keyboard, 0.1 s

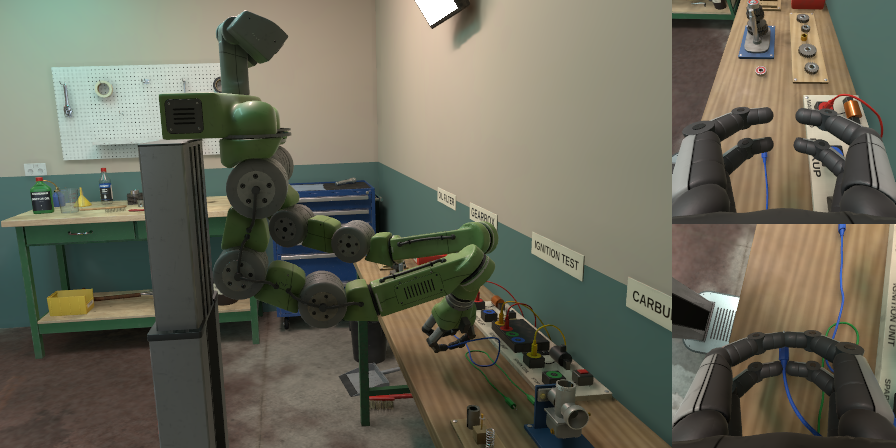R 233 528 1181, -12 86 50, 96 -4 29, 0, tips 18 -3 130, 18 5 131, -18 9 131, -18 -10 131. L 313 459 1443, -5 64 77, 100 0 7, 21, tips 18 19 131, 18 -19 131, -18 -19 131, -18 19 131. Base. Camera 585, -1 20 98, 100 3 0

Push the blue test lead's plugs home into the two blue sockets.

R> d7 r12 s6 i1 q1 l3 L> d6 r13 s4 e1
